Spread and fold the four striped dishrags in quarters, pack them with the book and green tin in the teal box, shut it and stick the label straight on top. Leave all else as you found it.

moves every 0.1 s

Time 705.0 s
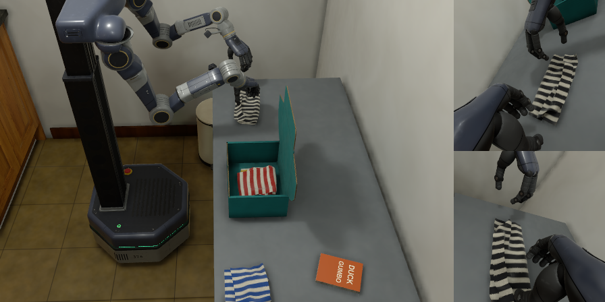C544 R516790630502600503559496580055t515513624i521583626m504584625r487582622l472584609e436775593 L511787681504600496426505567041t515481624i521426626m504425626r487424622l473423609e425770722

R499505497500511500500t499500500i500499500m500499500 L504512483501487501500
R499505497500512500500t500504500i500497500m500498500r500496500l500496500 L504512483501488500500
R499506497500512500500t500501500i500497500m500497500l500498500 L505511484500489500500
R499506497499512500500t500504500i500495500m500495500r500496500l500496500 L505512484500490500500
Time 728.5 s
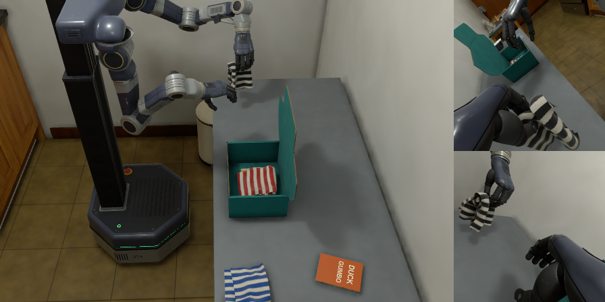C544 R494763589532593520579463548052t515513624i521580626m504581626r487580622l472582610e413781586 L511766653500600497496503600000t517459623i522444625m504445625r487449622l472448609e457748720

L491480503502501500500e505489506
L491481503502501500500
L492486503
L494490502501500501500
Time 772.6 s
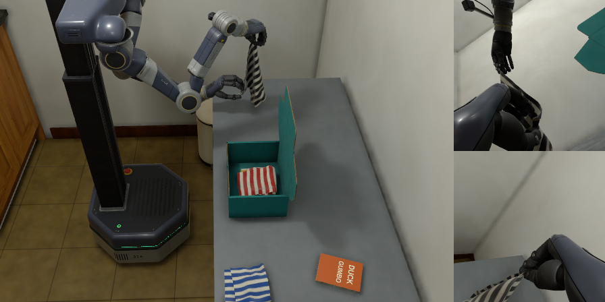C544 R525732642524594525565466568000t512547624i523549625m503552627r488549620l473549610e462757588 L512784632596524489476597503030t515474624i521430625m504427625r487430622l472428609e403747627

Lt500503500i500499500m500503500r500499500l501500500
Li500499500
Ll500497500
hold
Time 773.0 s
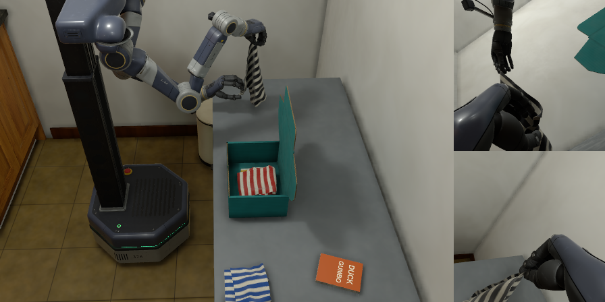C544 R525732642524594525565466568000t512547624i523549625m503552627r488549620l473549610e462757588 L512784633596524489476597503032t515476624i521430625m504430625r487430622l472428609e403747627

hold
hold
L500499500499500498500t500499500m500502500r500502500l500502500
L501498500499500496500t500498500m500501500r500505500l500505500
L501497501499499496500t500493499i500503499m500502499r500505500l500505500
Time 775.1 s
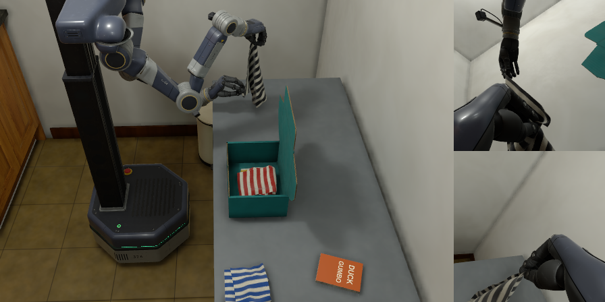C544 R525732642524594525565466568000t512547624i523549625m503552627r488549620l473549610e462757588 L514781633599510489490599501000t514462626i522449626m504451626r487453622l472451610e408751630

hold
Li498513495
hold
hold
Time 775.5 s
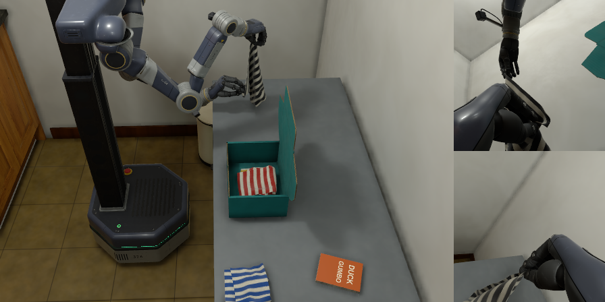C544 R525732642524594525565466568000t512547624i523549625m503552627r488549620l473549610e462757588 L514781633599510489490599501000t514462625i521449626m504451626r487453622l472451610e408751630

hold
hold
hold
hold
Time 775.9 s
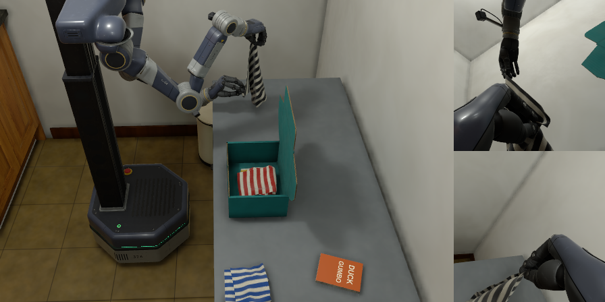C544 R525732642524594525565466568000t512547624i523549625m503552627r488549620l473549610e462757588 L514781633599510489490599501000t514462625i521449626m504451626r487453622l472451610e408751630

hold
hold
hold
hold
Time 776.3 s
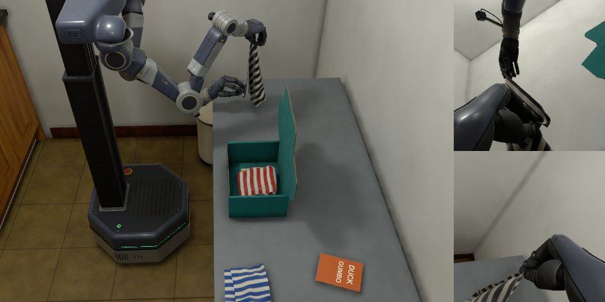C544 R525732642524594525565466568000t512547624i523549625m503552627r488549620l473549610e462757588 L514781633599510489490599501000t514462625i521449626m504451626r487453622l472451610e408751630

hold
hold
hold
hold
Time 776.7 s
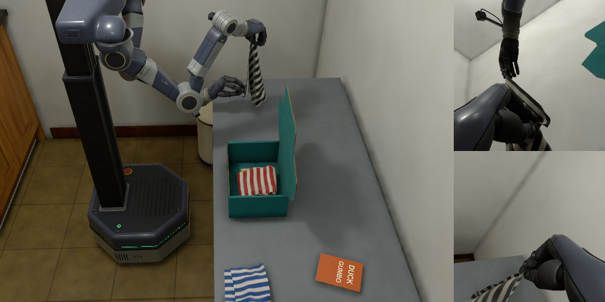C544 R525732642524594525565466568000t512547624i523549625m503552627r488549620l473549610e462757588 L514781633599510489490599501000t514462625i521449626m504451626r487453622l472451610e408751630

hold
hold
hold
hold
hold
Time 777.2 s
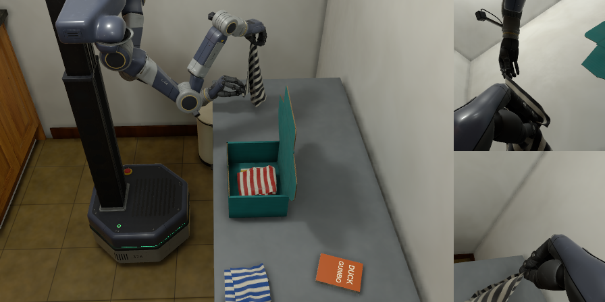C544 R525732642524594525565466568000t512547624i523549625m503552627r488549620l473549610e462757588 L514781633599510489490599501000t514462625i521449626m504451626r487453622l472451610e408751630

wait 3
L498499501500501500500
R499500500 L498499502500502501500
R498500499500501500500 L497498503500503502500
L496498504500504502500
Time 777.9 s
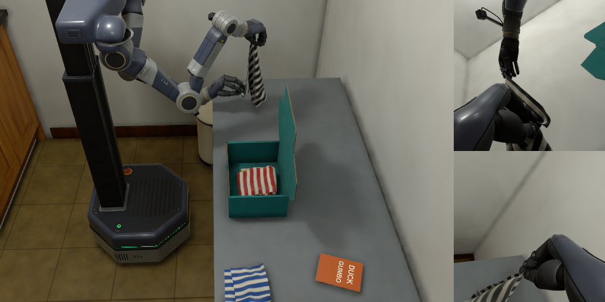C544 R525732642524594525565466568000t512547624i523549625m503552627r488549620l473549610e462757588 L513781633598512486488599501000t514462625i521449626m504451626r487453622l472451610e406752630

R498500498500501501500 L496498505501506503500
R498500498 L495498506501507504500
R497500497500501501500 L494497507501507505500
R497501497500502501500 L494496507501508505500
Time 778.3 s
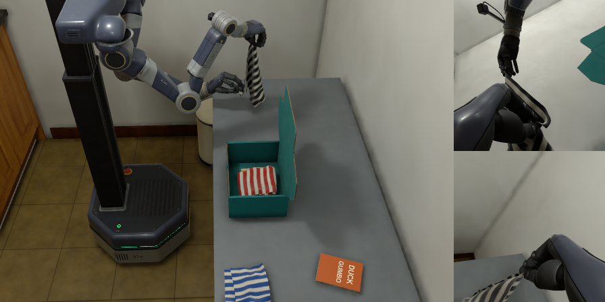C544 R525732641523594525567466567000t512547624i523549625m503552627r488549620l473549610e462757588 L511781635595518476482598504000t514462625i521449626m504451626r487453622l472451609e402753631

R497501496500503501500 L494495508501508506500
R496501496500502502500 L494495509501508507500
R495502495500502502500 L493495510501509507500
R495502495501503502500 L494494511501509508500
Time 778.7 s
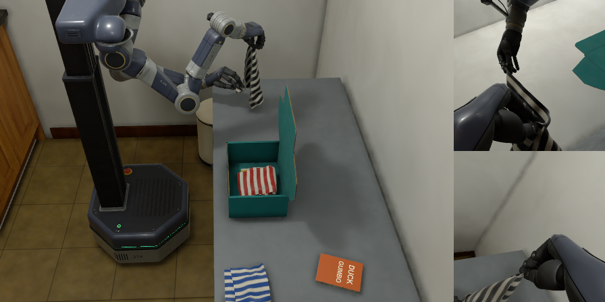C544 R523733638521595524570468564000t512547624i523549625m503552627r488549620l473549610e461758588 L509779638589528464473596509000t514462625i521449626m504451626r487453622l472451609e397756634

R495502495501503502500 L494493511501508508500
R495502495500503502500 L494493510501507508500
R495502494500503502500 L494493511501507509500
R494502494501504502500 L494493512500507509500
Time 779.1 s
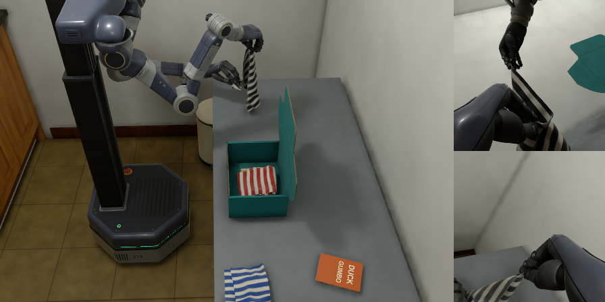C544 R522734636519595524574470560000t512547624i523549625m503552627r488549620l473549610e460759587 L506777643580541455462591515000t514462625i521449626m504451626r487453622l472451609e393760638

R493503493501504502500 L493492512500507509500
R493503492501504502500 L493491513501507510500
R492504492501504503500 L493490514501506511500
R491504492501504504500 L494489514501506511500
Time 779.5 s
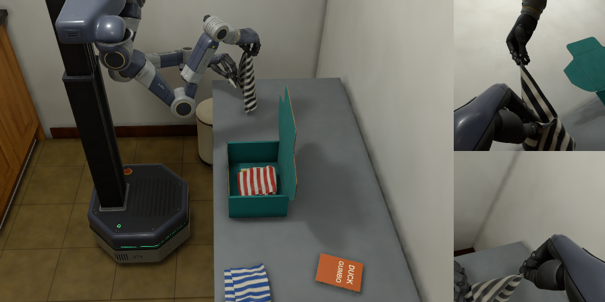C544 R519736632517595525579471555000t512547624i523549625m503552627r488549620l473549610e458762586 L503774648567553448450584520000t514462625i521449626m504451626r487453622l472451609e393765644

R491504491502505503500 L494489514501506511500
R491505491502505503500 L494489515501505511500
R490505491502505504500 L495488514501504511500
R490505492502505503500 L496488513501504511500
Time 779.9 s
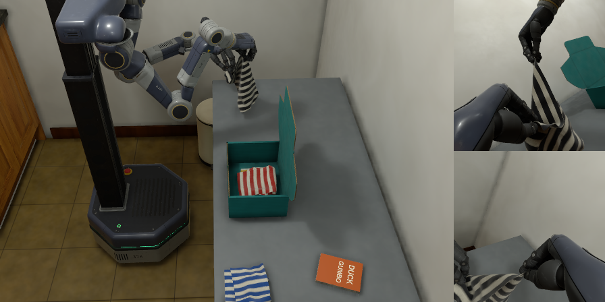C544 R515738628514595527584474548000t512547624i523549625m503552627r488549620l473549610e454764585 L501769654553564445438574527000t514462625i521449626m504451626r487453622l472451609e396771653

R491505493502505503500 L497488513501503510500
R492505493502505503500 L498489512501502509500e509518540
R493504494502505502500 L499490509501502508500e507516544
R493504495502504502500 L500489508501501507500e506513548
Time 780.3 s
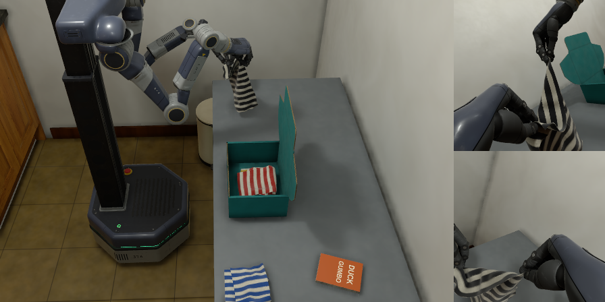C544 R512741625513595529588476540000t512547624i523549625m503552627r488549620l473549610e451767585 L500765659541573445429563531000t514462625i521449626m504451626r487453622l472451609e400778669

R494503496501503502500 L497496507500499508500e495510562
R495502497501503502500 L495504505499499508500e486504582
R496502498501502501500 L499494503499500504500e496495587
R496502498501502501500 L502488504500500503500e507491561
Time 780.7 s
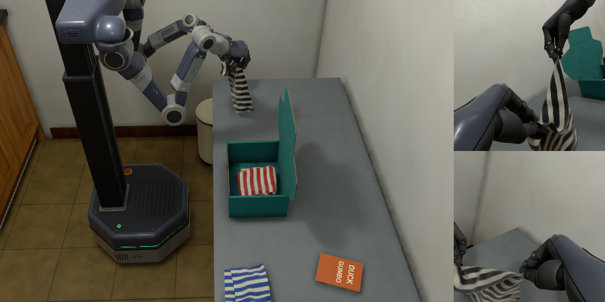C544 R510742624512595531591477536000t512547624i523549625m503552627r488549620l473549610e449769585 L499764662533577445423555531000t514462625i521449626m504451626r487453622l472451609e398780702

R497502497501502501500 L502489502500499503500e511493532
R496503495502503501500 L501492504499498506500
R493505494503505502500 L501490506499497509500
R492505494503505503500 L501488507499496511500
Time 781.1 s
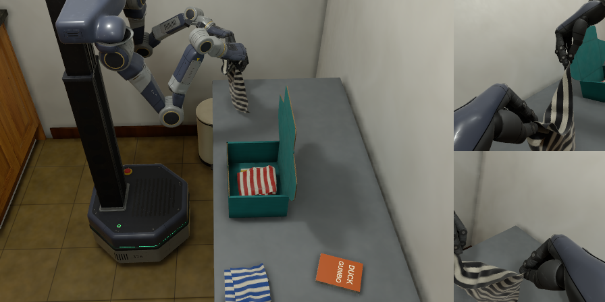C544 R508744622511594533593478530000t512547624i523549625m503552627r488549620l473549610e446771585 L500759664527579445417548529000t514462625i521449626m504451626r487453622l472451609e404776716

R493505495503505503500 L501488508498495511500
R494505495502505502500 L501489507498494511500
R494505496502504502500 L501490505499494510500
R494504496503504502500 L502491504499495508500
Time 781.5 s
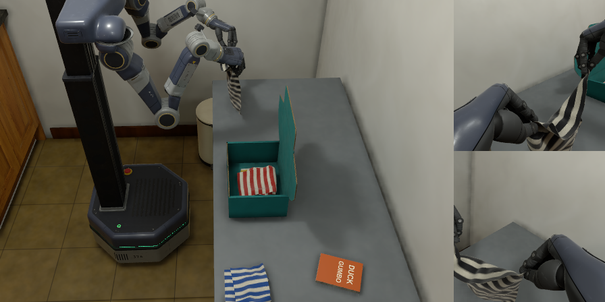C544 R505746621510593536596481523000t512547624i523549625m503552627r488549620l473549610e442773585 L501755667518582446408534520000t514462625i521449626m504451626r487453622l472451609e413771726

R495503496503504501500 L502492503499495507500
R496503497502503501500 L501493503499496507500
R496503498501502501500 L501493502499496506500
R497502498501502501500 L501495502499497504500
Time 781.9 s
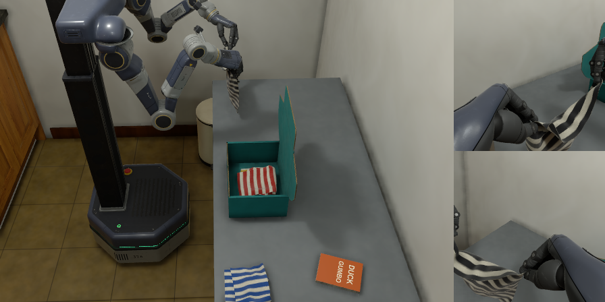C544 R504748620510592538597482517000t512547624i523549625m503552627r488549620l473549610e439774585 L502751669513583445404524513000t514462625i521449626m504451625r487453622l472451609e419767730

R497501499 L501496501500498503500
R498501499 L500497500500498502500
hold
hold
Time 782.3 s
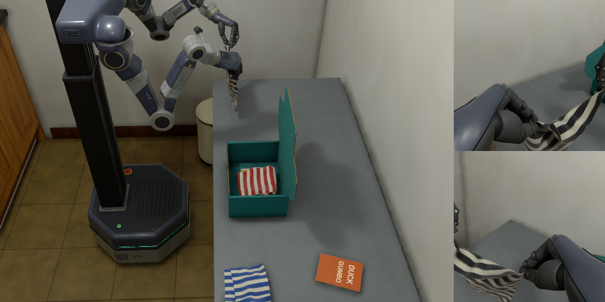C544 R503749619510592539597483516000t512547624i523549625m503552627r488549620l473549610e438775585 L502750669512583445403521511000t514462625i521449626m504451625r487453622l472451609e421766732

hold
R499499500
hold
R499499501
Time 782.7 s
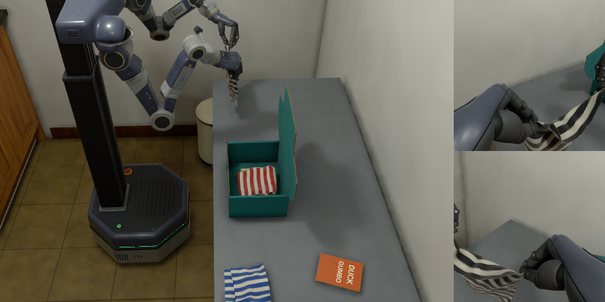C544 R504748619510592539597482516000t512547624i523549625m503552627r488549620l473549610e438775585 L502750669512583445403521511000t514462625i521449626m504451625r487453622l472451609e421766731

hold
hold
hold
hold
R499499499501501500500 L499500500499500500500
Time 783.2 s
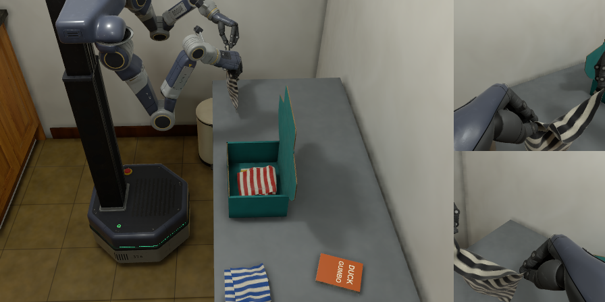C544 R504748620510592539597482516000t512547624i523549625m503552627r488549620l473549610e438775585 L502750669512583445403521511000t514462625i521449626m504451625r487453622l472451609e421766731

R499500498 L499500501
R499500497502501500500 L499500502498500500500
R499500496 L499500502497500500500
R499500496502501500500 L499500502497500501500
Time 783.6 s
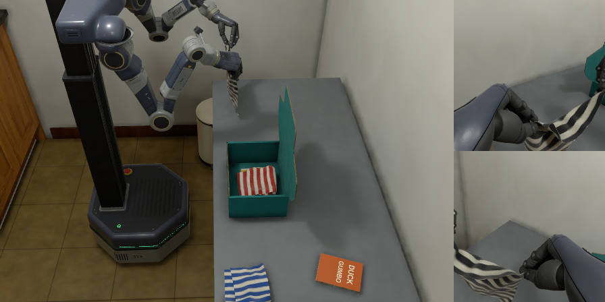C544 R504748619510591541597482514000t512547624i523549625m503552627r488549620l473549610e437775585 L502751670512581442403521510000t514462625i521449626m504451625r487453622l472451609e419767731

R499500497502501501500 L499501503497500501500
R499500497502501501500 L499501503497500500500
R499500497502501500500 L499500502497500500500
R498500497 L499500501497499500500
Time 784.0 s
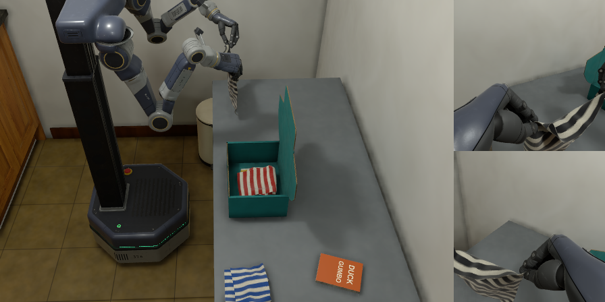C544 R504749618510590543598483512000t512547624i523549625m503552627r488549620l473549610e436775584 L502751671511578439403521509000t514461625i521449626m504451625r487453622l472451609e417768729

R498500498501500500500 L499500501
R499500499 L499499501499500500500
hold
hold
